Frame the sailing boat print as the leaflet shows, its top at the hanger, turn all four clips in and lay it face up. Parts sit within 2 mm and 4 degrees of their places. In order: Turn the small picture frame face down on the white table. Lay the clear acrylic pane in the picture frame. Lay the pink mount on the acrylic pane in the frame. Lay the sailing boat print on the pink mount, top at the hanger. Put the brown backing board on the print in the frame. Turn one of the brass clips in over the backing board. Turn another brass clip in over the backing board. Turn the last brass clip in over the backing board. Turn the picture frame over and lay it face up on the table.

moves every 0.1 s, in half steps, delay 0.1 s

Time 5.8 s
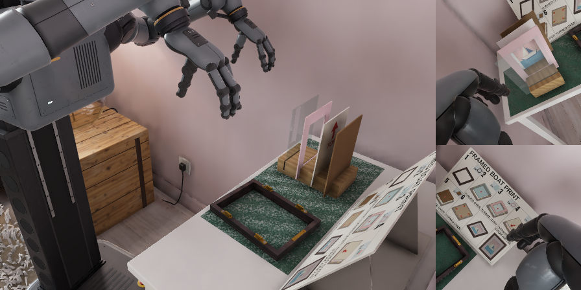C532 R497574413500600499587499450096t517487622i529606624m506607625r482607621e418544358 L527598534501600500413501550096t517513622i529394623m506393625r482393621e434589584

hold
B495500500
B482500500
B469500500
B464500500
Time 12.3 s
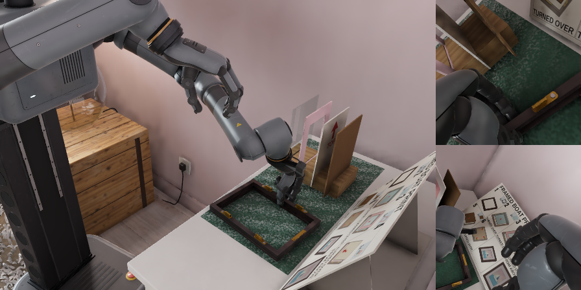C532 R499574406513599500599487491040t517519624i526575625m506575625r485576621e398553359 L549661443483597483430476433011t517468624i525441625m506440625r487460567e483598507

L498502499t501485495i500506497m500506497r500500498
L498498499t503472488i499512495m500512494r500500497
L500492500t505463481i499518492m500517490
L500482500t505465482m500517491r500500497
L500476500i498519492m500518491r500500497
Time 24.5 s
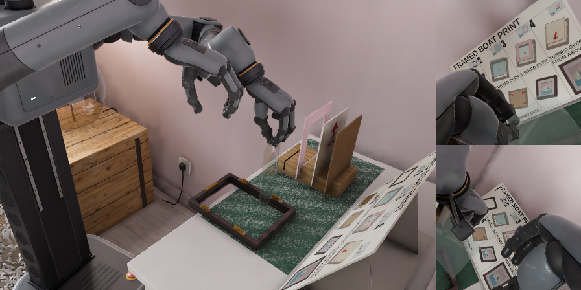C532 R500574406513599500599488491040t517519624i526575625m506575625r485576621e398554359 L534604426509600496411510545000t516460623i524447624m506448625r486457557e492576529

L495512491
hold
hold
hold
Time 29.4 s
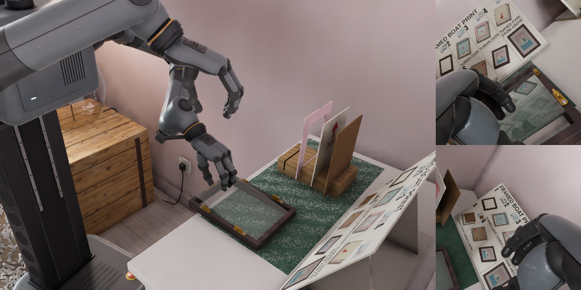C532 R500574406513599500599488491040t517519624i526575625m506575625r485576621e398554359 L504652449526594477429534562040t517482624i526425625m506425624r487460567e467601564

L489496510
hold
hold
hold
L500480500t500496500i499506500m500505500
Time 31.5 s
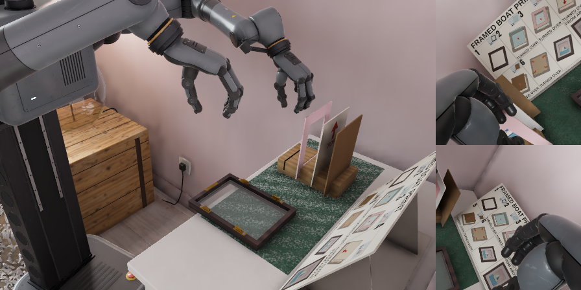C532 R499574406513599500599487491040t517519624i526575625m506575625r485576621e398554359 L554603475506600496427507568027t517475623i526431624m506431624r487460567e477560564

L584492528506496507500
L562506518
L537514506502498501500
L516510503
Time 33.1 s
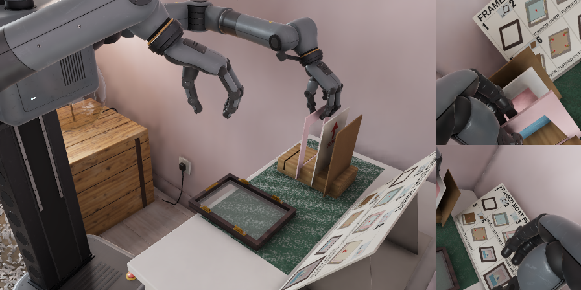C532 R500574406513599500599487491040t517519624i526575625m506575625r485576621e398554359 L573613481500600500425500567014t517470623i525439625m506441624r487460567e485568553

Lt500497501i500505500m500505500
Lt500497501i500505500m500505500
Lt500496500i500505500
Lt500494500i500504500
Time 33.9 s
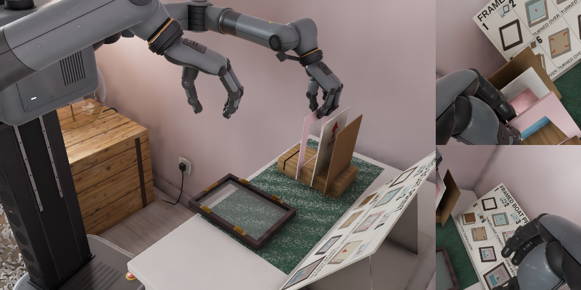C532 R500574406513599500599487491040t517519624i526575625m506575625r485576621e398554359 L573613481500600500425500567000t517464624i524448624m506448625r487460566e485568553

L500472500t505465481i499518490m500520488r500500497e500480500
L499456497i499518491r500500497e500484500
L492438489500498500500
L483432479500496500500t506466482r500500497
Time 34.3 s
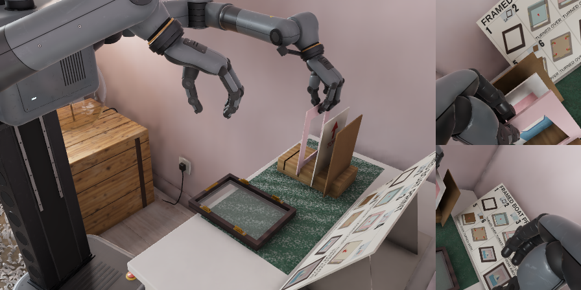C532 R500574406513599500599488491040t517519624i526575625m506575625r485576621e398554359 L573606480500600500425500566000t516462623i524448624m506448624r487459562e485564553

L467448453499494497500
L450478432499492497500
L442494420497490496500i498520490r500499498
L442500417497488496500
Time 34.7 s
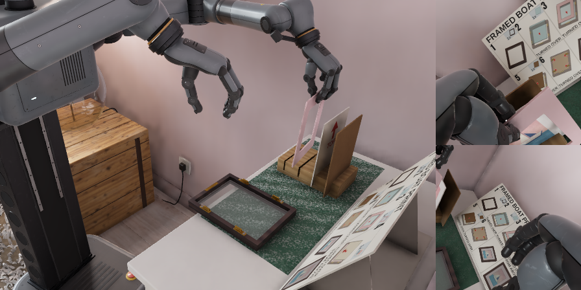C532 R499574406513599500599488491040t517519624i526575625m506575625r485576621e398554359 L565598469502600499422502562000t517462623i524447624m506449624r487459559e485562552

L442504417497488496500
L442504417497490496500t505466482r500499498
L440506417497490496500e514506465
L440508417497490496500e515508458
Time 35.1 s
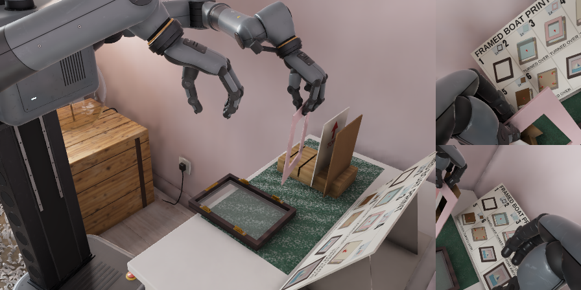C532 R500574406513599500599488491040t517519624i526575625m506575625r485576621e398554359 L554598453504600497417505556000t517462623i524447624m506449624r487458557e487565547

L442510417497490496500
L442514420497490496500
L445518424497490496500
L451524431499492497500
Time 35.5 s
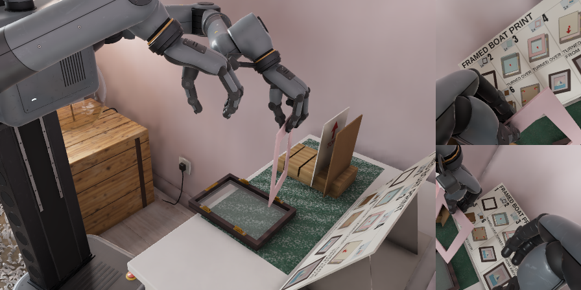C532 R500574406513599500599488491040t517519624i526575625m506575625r485576621e398554360 L541600435507600496413509549000t517462623i524447624m506449624r486458556e491568537

L464524450499494497500
L478522472498496499500
L492514489
hold
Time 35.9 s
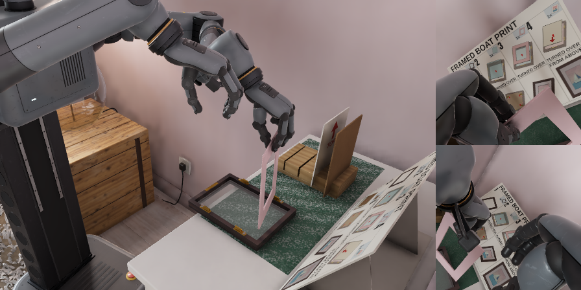C532 R499574406513599500599488491040t517519624i526575625m506575625r485576621e398554360 L533605424509599495411511545000t517462623i524447624m506449624r486458556e492572527

hold
hold
L498510499500510496500
L496522500501518494500
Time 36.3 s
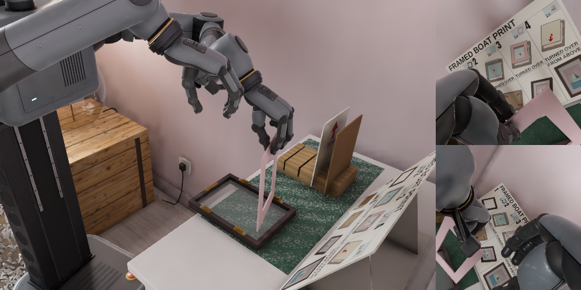C532 R500574406513599500599488491040t517519624i526575625m506575625r485576621e398554360 L533606423509599495411510545000t517462623i524447624m506449624r486458556e492572527

L493528501500512496500
L492528503497504496500
L492520503497504496500e497504512
L495512502498508495500
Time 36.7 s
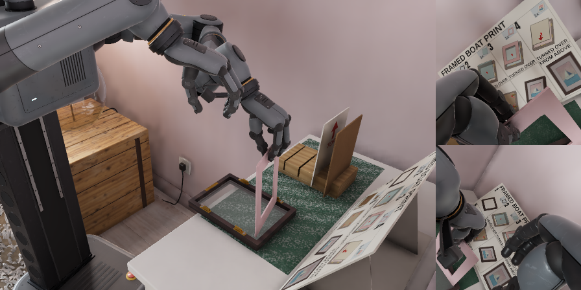C532 R500574406513599500599488491040t517519624i526575625m506575625r485576621e398554360 L532612424513599494416514552000t517462623i524447624m506449624r486458556e492575530

L503504499498516495500
L511502496497526496500
L513500495495530496500
L512500497495530496500
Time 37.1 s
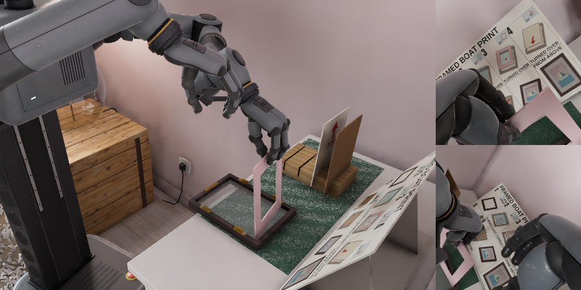C532 R499574406513599500599487491040t517519624i526575625m506575625r485576621e398554359 L533613423515598491423517562000t517462623i524447624m506449624r486458556e491575533

L506500501495518496500
L499500502495506496500
hold
L498500499498500499500
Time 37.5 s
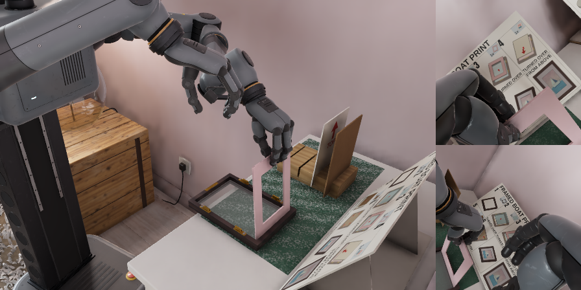C532 R500574406513599500599488491040t517519624i526575625m506575625r485576621e398554359 L534614423517598486433522571000t517462623i524447624m506449624r486458556e490575536

hold
L500500500
L499500502t503474488i499515493m500515491
L495502506497500496500t501491497i500505498m500505497
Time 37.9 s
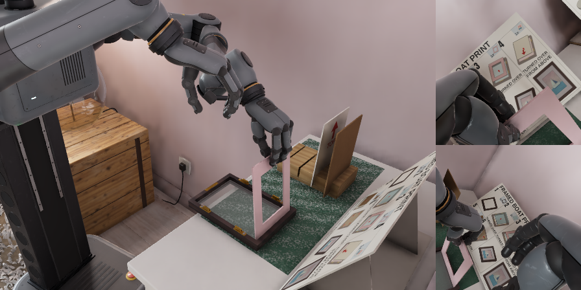C532 R500574406513599500599488491040t517519624i526575625m506575625r485576621e398554359 L534614423517597485433523571000t517462623i524447624m506449624r486458556e490575537

L489504510494500493500t500501500i500499500m500499500
L484506515492500489500t500501500
L479506517490500489500t500501500i500498500m500498500
L475506521491500491500t500501500i500498500m500498500
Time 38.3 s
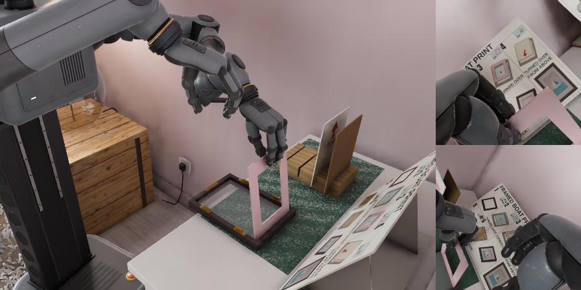C532 R500574406513599500599488491040t517519624i526575625m506575625r485576621e398554359 L532615425523595480435530570002t517465623i524445625m506447625r486458556e489577540

L472508522493500492500t500505500i501494500m500493500r500501502e487506533
L468512525t500511500i501489500m500487500r500501505
L466516526t500515500i501485500m500483500r500501505
L464520530t500514500i501485500m500485500r500501506
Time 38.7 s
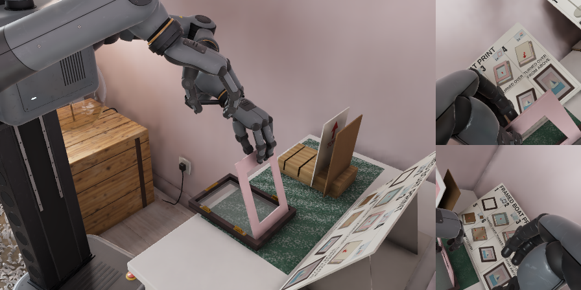C532 R500574406513599500599488491040t517519624i526575625m506575625r485576621e398554359 L524617431527593476437536568023t517474623i525435625m506434625r487459560e485580549

L462528533r500501505
L462536535499498502500r500501504
L462542533499494502500i500499500r500500503
L467546529499494502500
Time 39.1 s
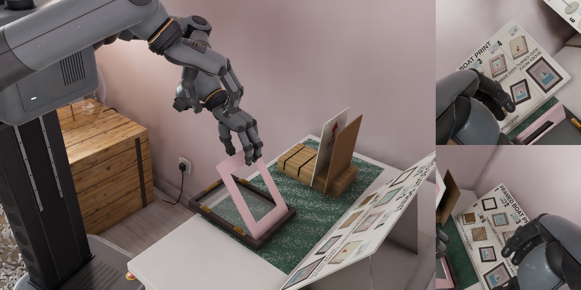C532 R500574406513599500599487491040t517519624i526575625m506575625r485576621e398554359 L517623437527593476436536567041t517483623i526425625m506425625r487460565e482581555

L470546526498494504500
L476548524500494504500
L479550521501494503500e486520511
L482552516499494502500e488520507
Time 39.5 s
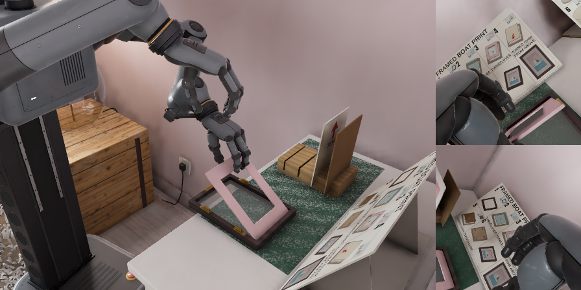C532 R500574406513599500599488491040t517519624i526575625m506575625r485576621e398554359 L511635443527594477431535564042t517484623i526425625m506425625r487460567e477588560

L486550511499494502500e488526503
L489546508
L492540507
L492538507
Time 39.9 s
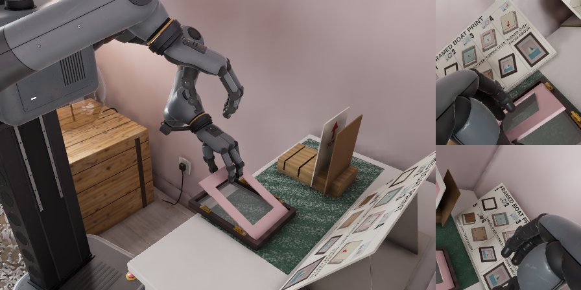C532 R500574406513599500599487491040t517519624i526575625m506575625r485576621e398554359 L508644445526594478429535562042t517484623i526425625m506425625r487460567e475592560

L491534509
L492526507
L492520507
L489510510
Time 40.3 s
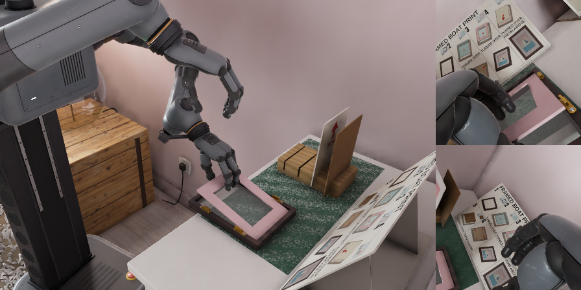C532 R500574406513599500599488491040t517519624i526575625m506575625r485576621e398554359 L507651447527594478430535562042t517484623i526425625m506425625r487460567e472596561

L483502512
L482496514
L484496515
L489498510t500498500
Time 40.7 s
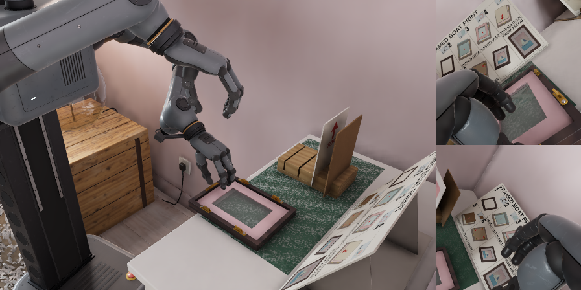C532 R500574406513599500599487491040t517519624i526575625m506575625r485576621e398554359 L503652450526594478430535562042t517484623i526425625m506425625r487460567e470596563

L496498503
hold
hold
L500482500t500497500i500503500m500503500e509482500
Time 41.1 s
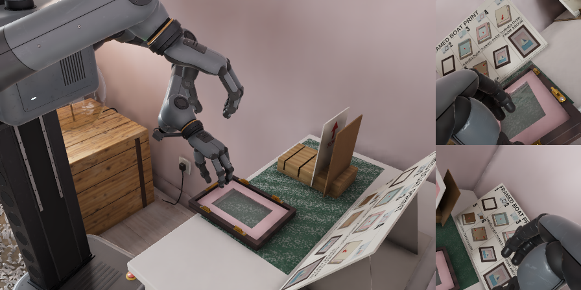C532 R500574406513599500599488491040t517519624i526575625m506575625r485576621e398554359 L503651450526594478430535562040t517482623i526425625m506425625r487460567e469595565

L502462501t500495500i500505500m500505500e512470503
L511440505m500505500
L524426509501500503500t500496500i500503500
L547426513505498504500t500494499i500503499m500503499r500500499
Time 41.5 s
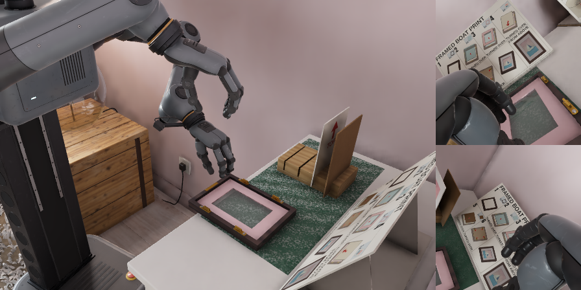C532 R500574406513599500599487491040t517519624i526575625m506575625r485576621e398554359 L504642451526594478430535562031t517478623i526430625m506430625r487460567e471589566

L565432517505498503500t500499500i500501500m500501500r500501500
L576440522505498503500t500497499i500502499m500503499r500500499
L580444522507498503500t501491498i500505499m500505498r500500498
L583446521506500505500t500501500i500500501m500499500r500500501
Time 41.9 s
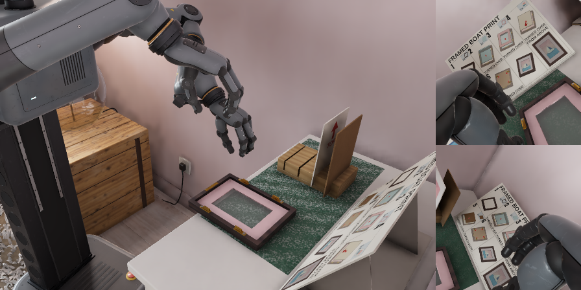C532 R500574406513599500599487491040t517519624i526575625m506575625r485576621e398554359 L518627455524595482428530562025t517474623i525432624m506433624r487460566e474576568

L583450521506500505500i500498501r500500501
L585452522508498506500
L586454523507498508500
L586456523507500508500t500501501
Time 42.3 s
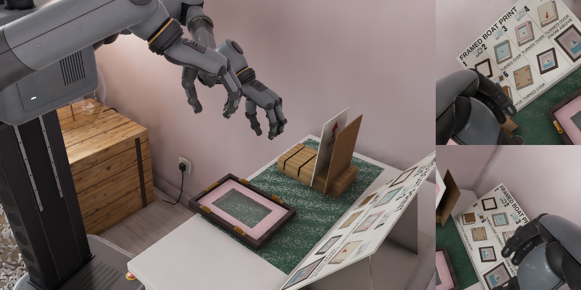C532 R500574406513599500599487491040t517519624i526575625m506575625r485576621e398554359 L539615461519597488426522563027t517475623i526431625m506431624r487460567e476564565

L587458521507500508500
L589460522507500508500
L591462523508500511500
L591464523508500511500e528488454
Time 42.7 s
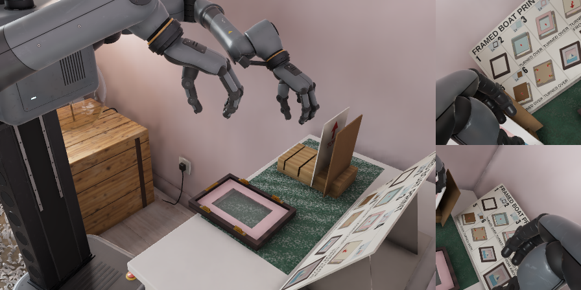C532 R500574406513599500599487491040t517519624i526575625m506575625r485576621e398554359 L556607465513599492425515564028t517476624i526431625m506431624r487460567e480562561

L592468521508500511500
L590472520508502511500
L584482519507502510500
L564496514506500507500
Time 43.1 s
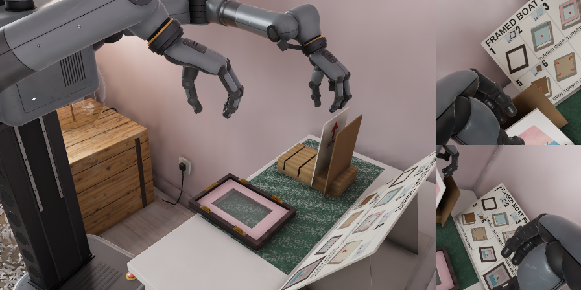C532 R500574406513599500599487491040t517519624i526575625m506575625r485576621e398554360 L577601470502600498425503566028t517476624i526431625m506431624r487460567e489561544

L541506511505500504500
L521506508
hold
hold
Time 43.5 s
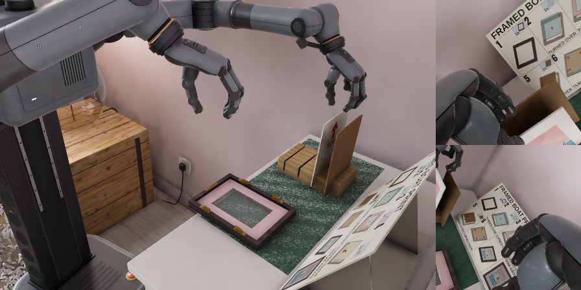C532 R500574406513599500599488491040t517519624i526575625m506575625r485576621e398554360 L583602472500600500425500566028t517476624i526431625m506431624r487460567e491562538

hold
hold
hold
L500518500t500494500i500505500m500504500
L500536500
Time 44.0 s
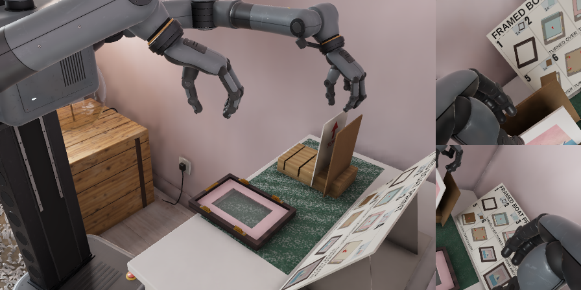C532 R500574406513599500599488491040t517519624i526575625m506575625r485576621e398554360 L583602472500600500425500566028t517476624i526431625m506431624r487460567e491562538

L500544500t500494500i500505500m500504500
L500542500t500495500i500505500m500504500
L500532500t500495500i500505500m500504500
L500520500t500495500i500505500m500504500
